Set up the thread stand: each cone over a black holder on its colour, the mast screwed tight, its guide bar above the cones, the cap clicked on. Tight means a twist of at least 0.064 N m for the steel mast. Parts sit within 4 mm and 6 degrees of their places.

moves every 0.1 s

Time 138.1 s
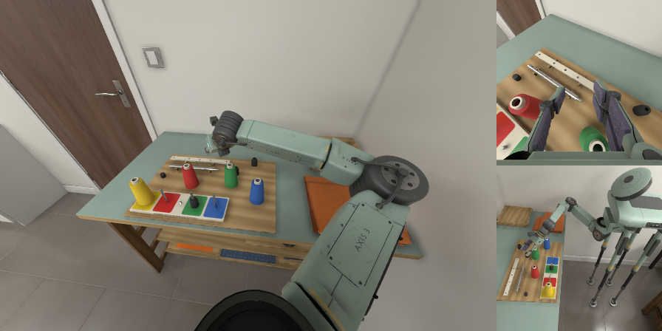C540 R470594389470570564591501542049e566559305

R546514523499516499500
R546516523498517499500
R546517523498517499500
R545518523499515499500
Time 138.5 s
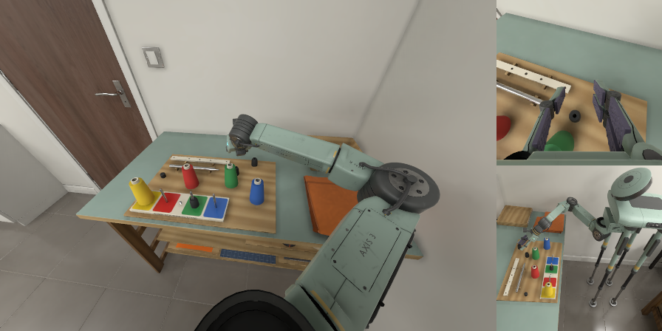C540 R490601398486572568598501519049e570561301

R545520523499512499500
R542521521499508499500e506508495
R532518516500504499500
R522514511
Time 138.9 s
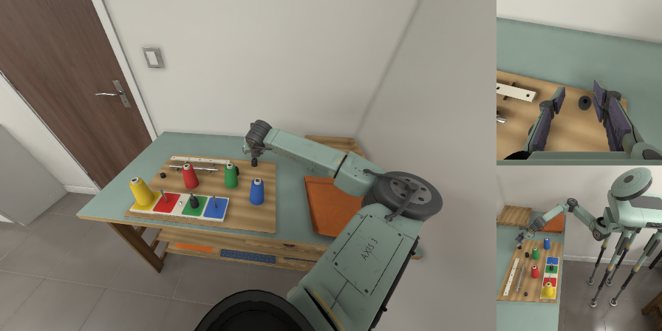C540 R507609406494573568600500509049e572565299

R512509505500501500500
hold
R500500500
hold
hold
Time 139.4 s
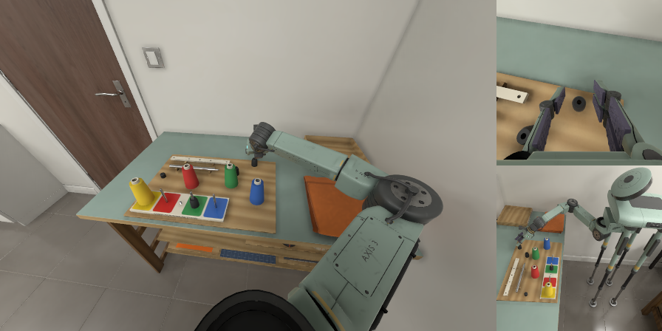C540 R509611407494573568600500508049e573567299

R500511500
R500522500
R499527500
R499524499
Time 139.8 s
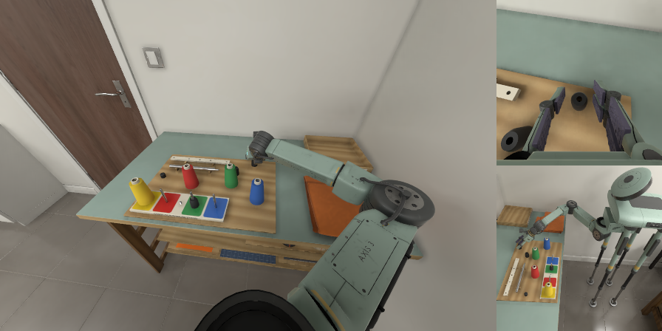C540 R508620407494573568600500508049e573571299

R500514499
hold
hold
R500500500500500500477
hold
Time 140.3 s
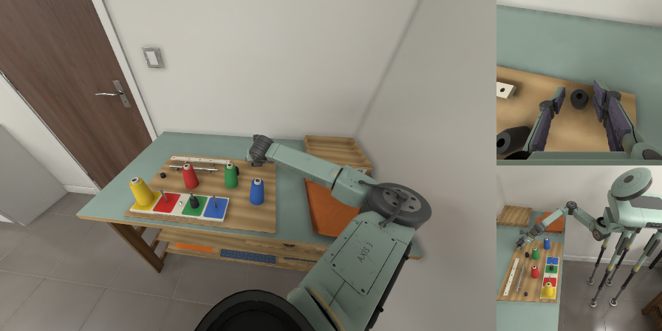C540 R508622407494573568600500508048e573573299

hold
hold
hold
hold
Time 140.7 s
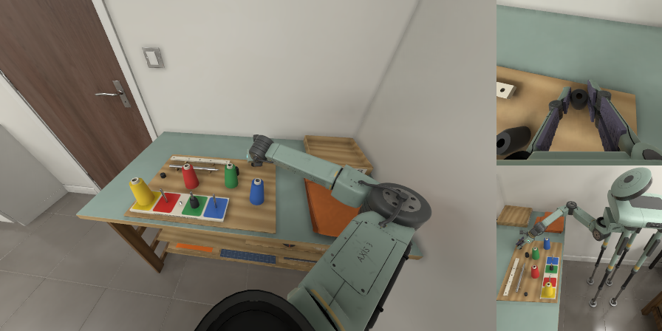C540 R508622407494573568600500508028e573573299

hold
hold
R500483500499500500496
R498466499
R489458492500500500500
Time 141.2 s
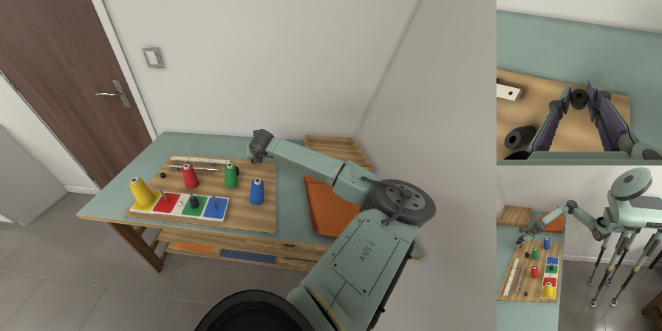C540 R508615407494573568600500508028e573569299

R477462484
R467470477e491475504
R461478473
R458484471
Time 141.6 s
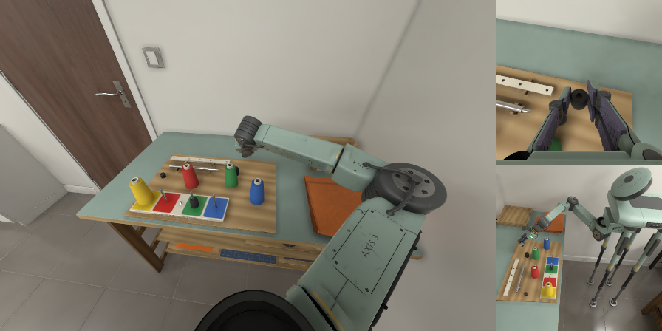C540 R495601398495573568600500508028e570559301

R458488471
R457491470
R457492470
R456493470
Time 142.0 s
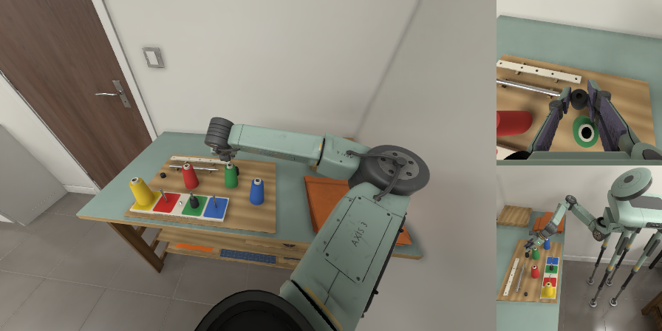C540 R476597385494573568600500508028e562553306

R457495470
R456496469
R457496470e468503525
R457497470e465506526
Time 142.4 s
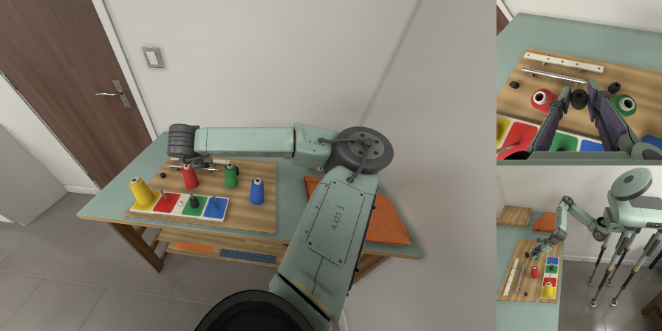C540 R457595372494573568600500508028e550550316

R456499470
R456499469
R456500469
R457502470
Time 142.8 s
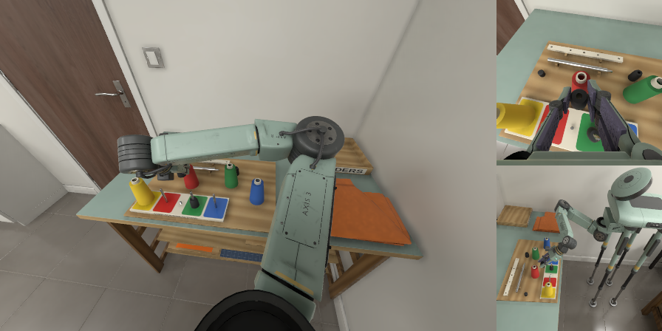C540 R438594359495573568600500508028e532547324

R459504471
R469506478
R480508486
R490507493
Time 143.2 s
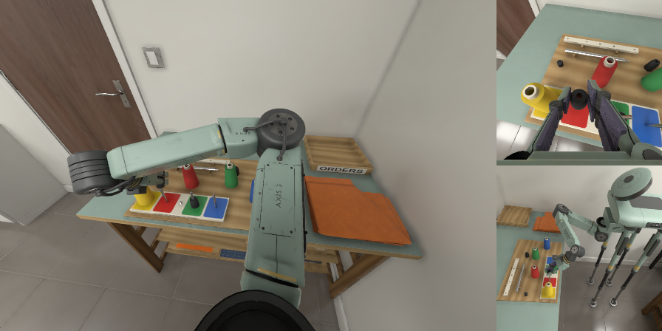C540 R424597349495573568600500508028e515546328

R497504498
hold
hold
hold
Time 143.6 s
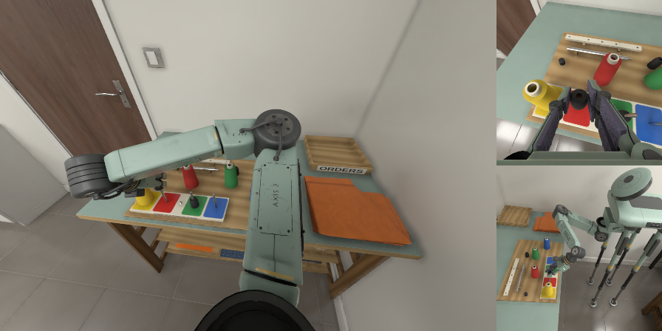C540 R424598349494573568600500508028e515546329

R500502500501500499500
R500505500
R500510500
R500516500
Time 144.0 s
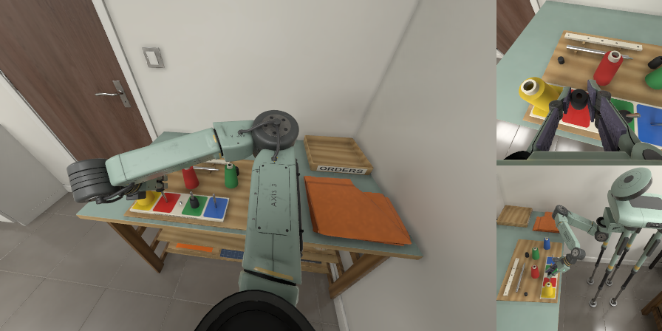C540 R424601349495573569600499508028e514547329

R500526500
R500535500
R500535500
R500531500
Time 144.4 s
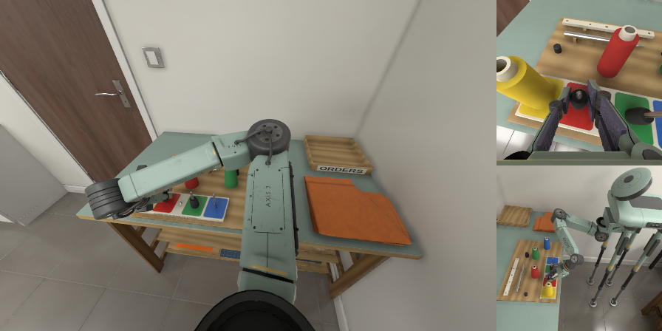C540 R424615349495572569600499508028e512553331

R500519500
R500510500
hold
hold
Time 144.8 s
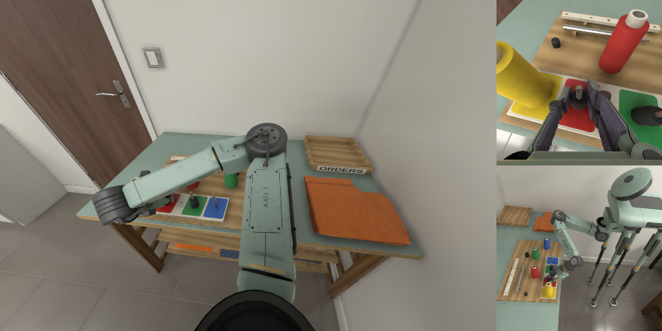C540 R424619349495572569600499508028e511555332

R500502499500500500520
hold
hold
hold
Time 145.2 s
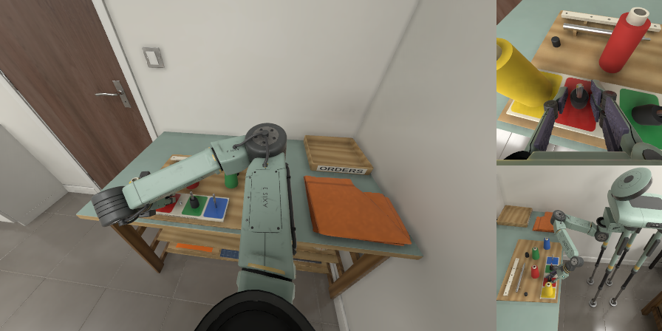C540 R424619348495572569600499508044e511556332

hold
hold
R500497501
R501485502500498500500
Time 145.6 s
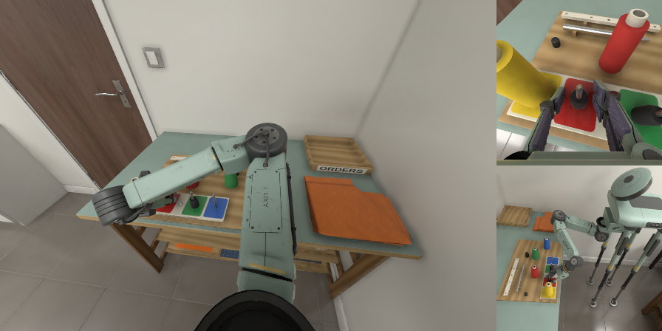C540 R424618349495572569600499509048e511555332

R502471503500495500500
R505464508501490501500
R509463514502485501518
R512465519502483501500
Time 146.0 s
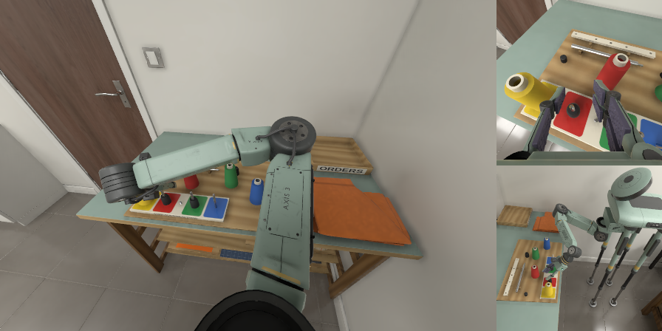C540 R426603353482571568597500526050e523550328

R514469522501483501500
R517473526502483501500
R519477528502484501500
R520483531502485501500
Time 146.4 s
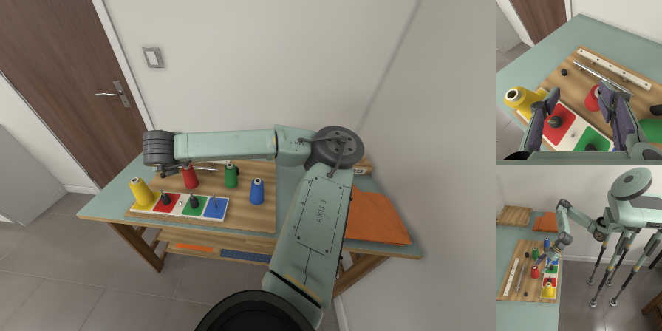C540 R434591365465569563587500549066e544552320

R521490532502487501500
R516503524501492501500
R510512515
R504511506
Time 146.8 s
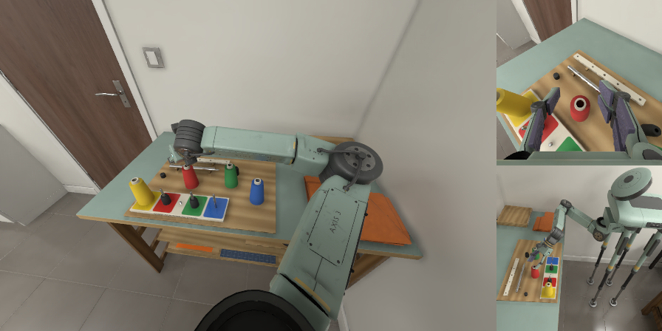C540 R440593374458568560582500557066e553558316

hold
R500501500
hold
hold
hold
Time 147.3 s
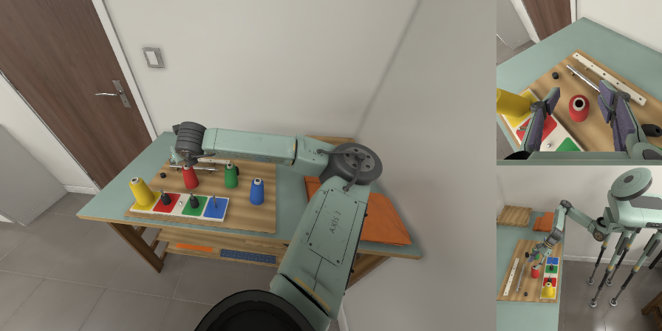C540 R440594374458568560582500557066e554559316

R500511500
R500523500
R500530500
R500529500
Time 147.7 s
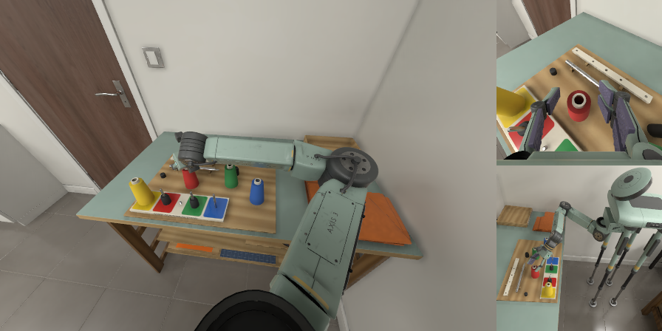C540 R440602374458568560582500557066e554563317

R500528499
R500525499500500499500
R500514500e500503501
R500505500
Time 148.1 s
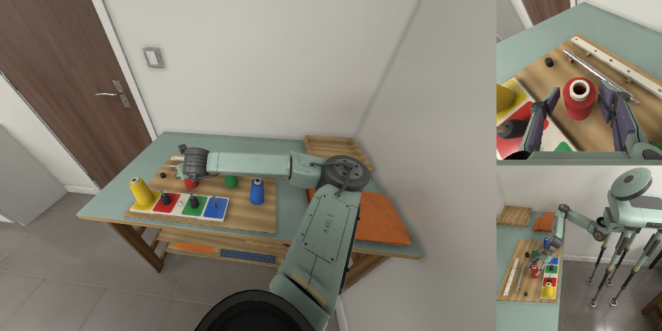C540 R440612374459568560582500557066e554568318

hold
R500500500500500500476
hold
hold
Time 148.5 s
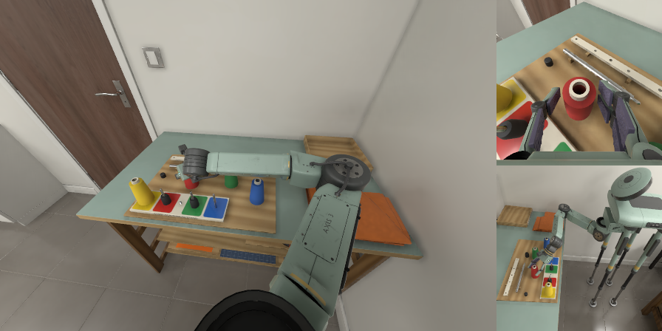C540 R440612374459568560582499557063e554568318

hold
hold
hold
hold
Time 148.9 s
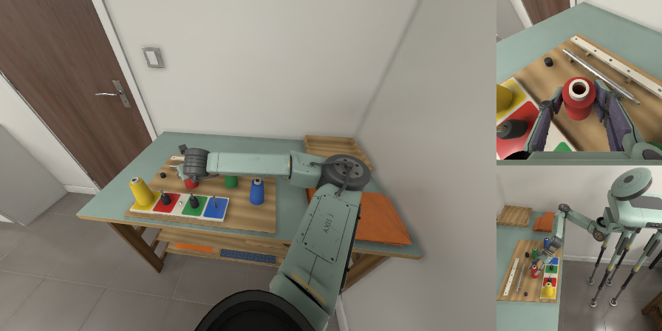C540 R440612374459568560582499557049e554568318

hold
R497487495500499500490
R493473490500498500500
R489464484500496500500
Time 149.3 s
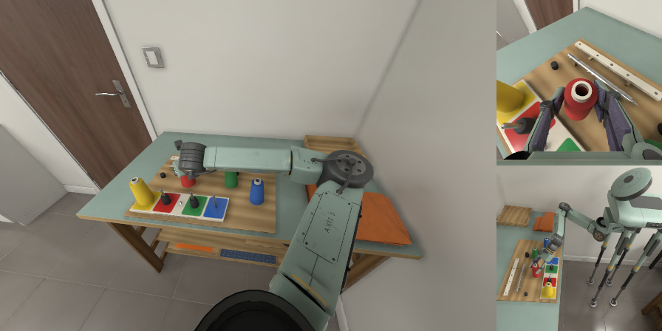C540 R438604371458568559581499559048e554565318

R486462479500494500500
R484462476500494500500
R483464475500494500500
R482465473500494500500
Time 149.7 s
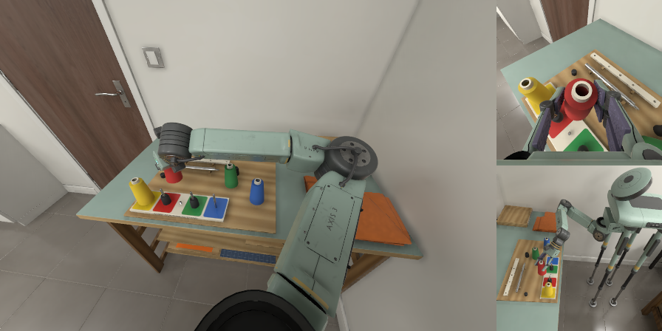C540 R431588360453569555575499566048e551556317

R482470473500494500500
R482484472500495500500
R482497473500496500500
R489510483
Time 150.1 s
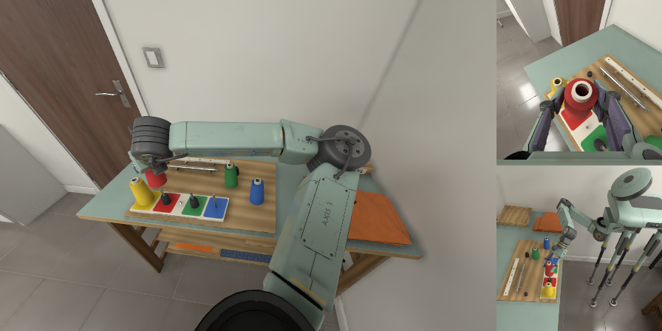C540 R424583349449569552571499571048e545550319

R496517495
R500513500
R500505500
hold
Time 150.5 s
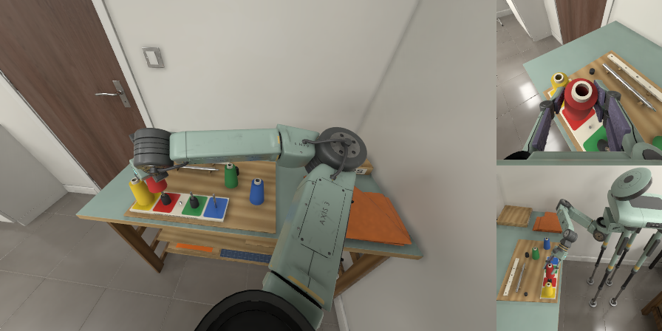C540 R423587348449569552571499571048e545552320

hold
hold
R499499501504500499500
R498500503508500498500e496491499
R498502502
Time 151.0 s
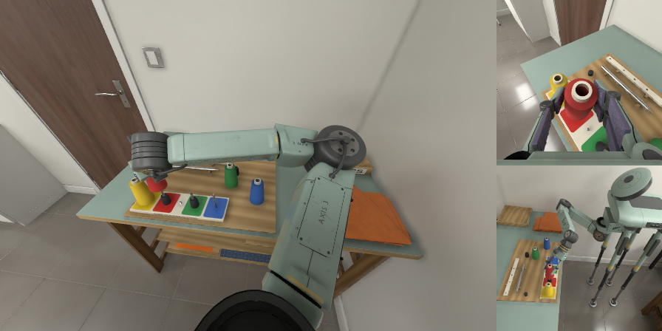C540 R423587349450566556571494570048e544550320

R499507501
R500518500
R500530500
R500537500
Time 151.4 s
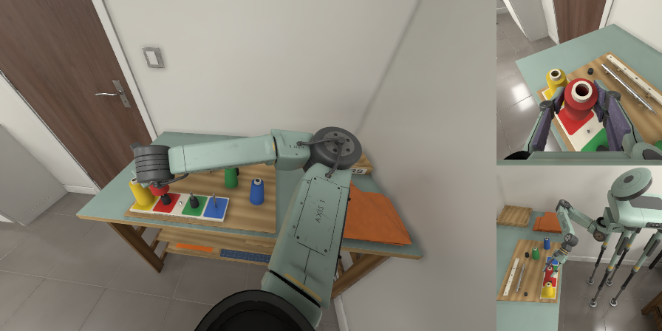C540 R422595349450566557571493570048e543553321

R501538499
R501529499
R500518500
R500508500e499501501
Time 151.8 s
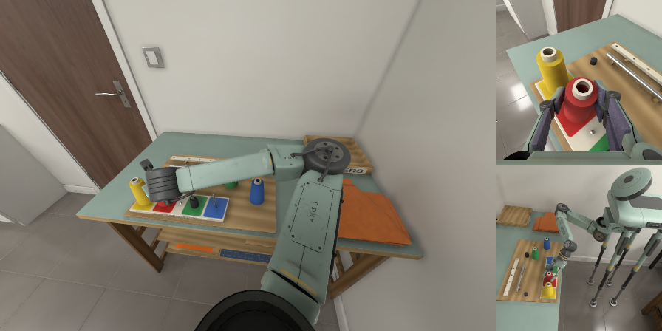C540 R423608349450566557571493570048e543561323

hold
R500502500
hold
R500502501500500500518
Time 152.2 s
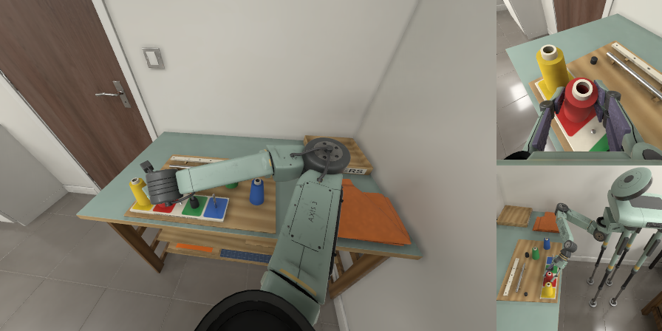C540 R423608349450565557571493570048e543560324

hold
hold
hold
hold
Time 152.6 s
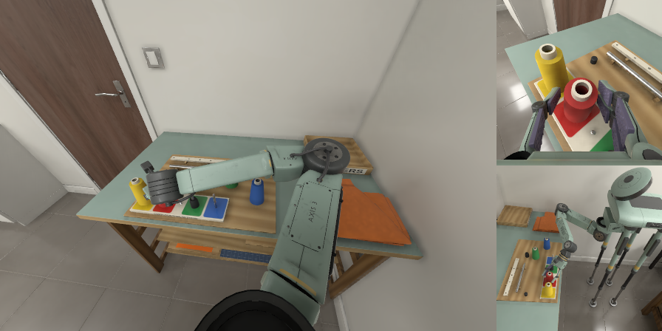C540 R423608349450565557571493570066e543561323

hold
R500497500
R500483500
R501466500
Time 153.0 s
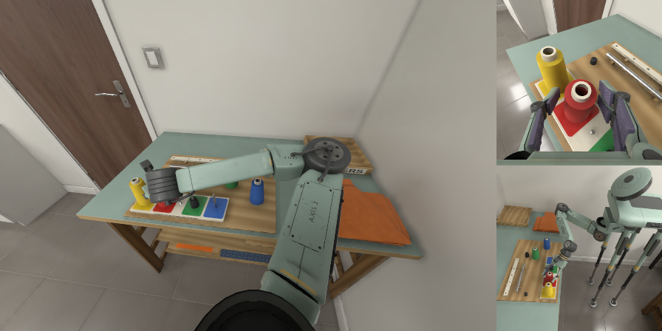C540 R423606349450565557571493570066e543559323

R506456502499501500500
R513455506499502500500
R527465512498503500500
R539478517497504500500
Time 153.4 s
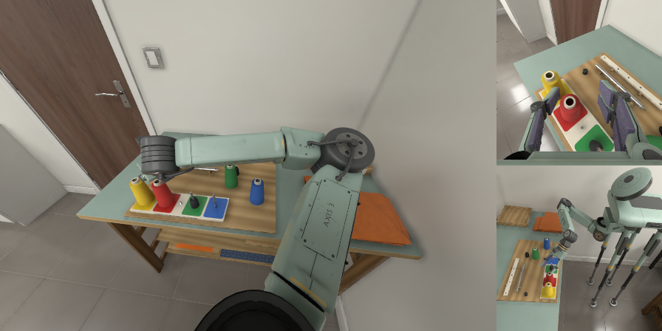C540 R429588352452567557573494568066e549551317

R546489521497505500500
R548496521497505500500
R550502522497505500500
R548505521497505500500
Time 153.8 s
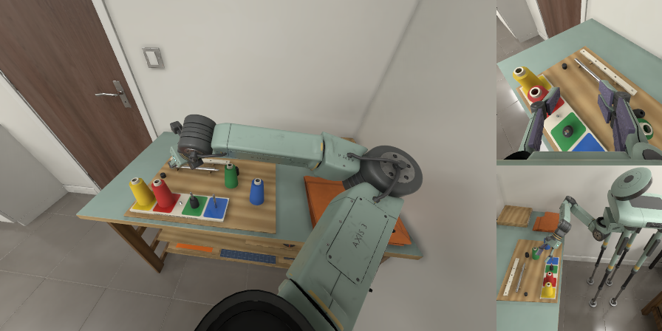C540 R450585360456569557577497563066e564556306

R549508522497505500500
R548510521498505500500
R547512520498504500500
R546514520498503500500
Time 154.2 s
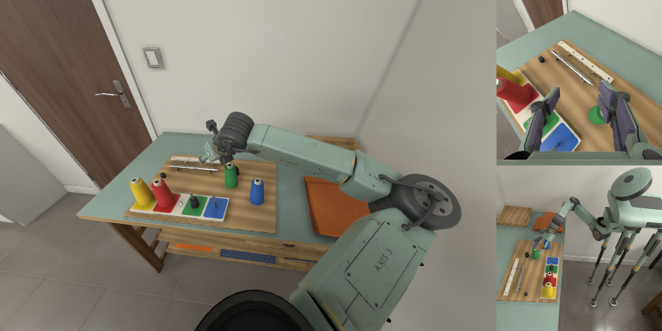C540 R471589369459571557581500558066e575564295

R535514514499502499500
R524512510
R512507506
R505503502
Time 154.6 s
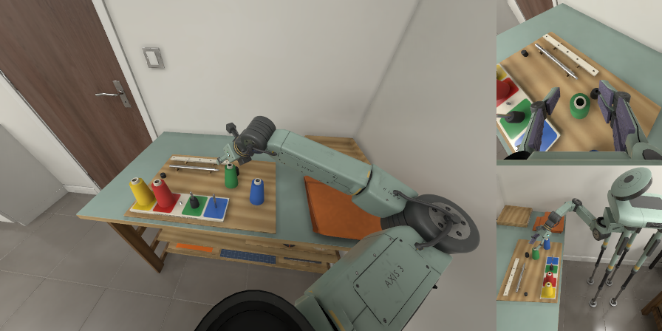C540 R482594374460572557582500557066e580569289

hold
R499500500
hold
hold
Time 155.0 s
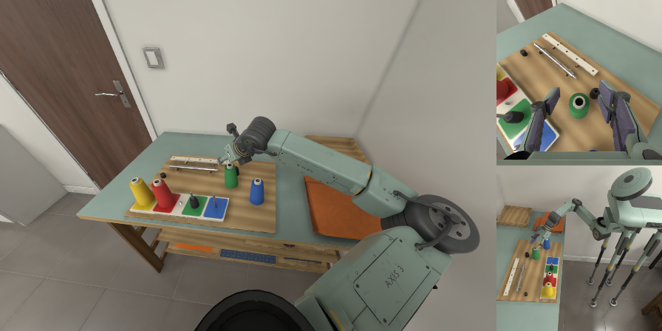C540 R482594374461572558582500557066e580569289

hold
R500511500
R499523500
R499529501499500501500
